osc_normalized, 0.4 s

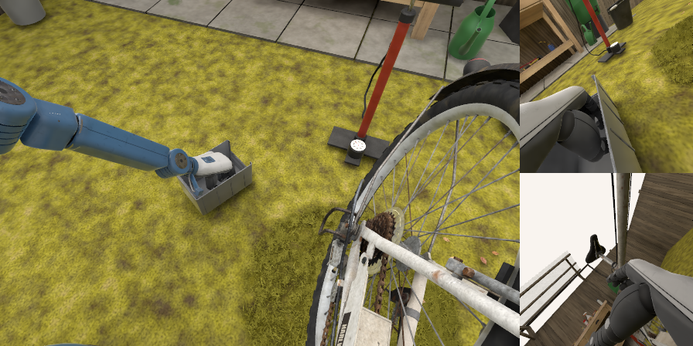R 473 -110 777, 25 93 28, 90 -33 28, 136, tips 21 -16 175, 30 149 177, 6 149 178, -18 150 173, -40 147 146. L 627 644 26, 8 -5 -100, -93 -36 -5, 7, tips 21 -46 176, 23 -87 178, 9 -61 98, -14 -59 86, -31 -58 78. Camera 544 34 976, 20 54 -82, 93 -37 -2

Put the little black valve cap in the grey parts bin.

[0.000, 0.000, 0.000, 0.000, 0.000, 0.000, -1.00, 0.000, 0.000, 0.000, 0.000, 0.000, 0.000, 0.000, 0.000, 0.000, 0.000, 0.000, 0.000, 0.000, 0.000, 0.000, 0.000, 0.000, 0.000, 0.000, 0.000, 0.000, 0.80, -0.002, 0.007, 0.002, 0.000, 0.000, 0.000, 0.001, -0.002, 0.026, 0.001, 0.004, 0.015, 0.000, 0.001, 0.020]
